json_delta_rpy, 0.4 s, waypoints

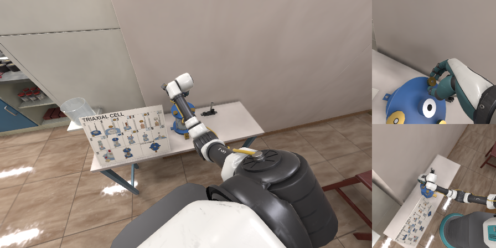R 588 -389 191, -1 -1 -100, 88 -48 -1, 26, tips 14 26 124, 24 68 125, 5 67 125, -9 40 61, -21 40 55. Base. Head -35 50. Camera 57 -49 714, 52 -37 -77, -58 -81 0

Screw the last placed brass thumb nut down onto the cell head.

{"arm": {"position": {"x": 1.3, "y": 0.3, "z": -0.7}, "rotation": {"roll": 0.1, "pitch": -0.2, "yaw": 53.8}, "grip": 0.22, "thumb": {"thumb_x": 1.0, "thumb_y": 2.9, "thumb_z": 1.0}, "index": {"index_x": 0.2, "index_y": -2.9, "index_z": 1.0}, "middle": {"middle_x": 1.1, "middle_y": -1.8, "middle_z": 1.0}, "ring": {"ring_x": -1.0, "ring_y": 0.0, "ring_z": 5.0}, "little": {"little_x": 0.0, "little_y": -1.0, "little_z": 4.0}}, "base": {"forward": 0.0, "left": 0.1, "turn_left": 0.0}}
